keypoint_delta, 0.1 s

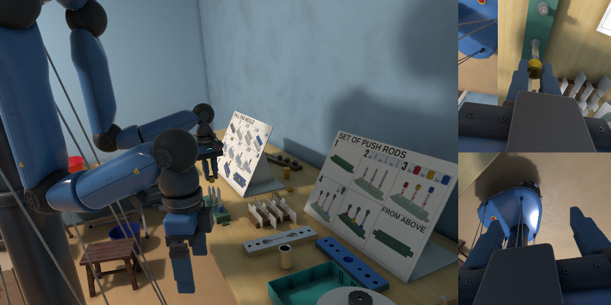R -104 377 509, 0 100 0, -13 0 -99, 94. L -107 432 1086, 0 100 0, 94 0 34, 20. Base. Camera 573, -3 31 95, 100 10 0

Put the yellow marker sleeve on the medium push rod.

R500500500 L501503500482500493518500506 B500500500
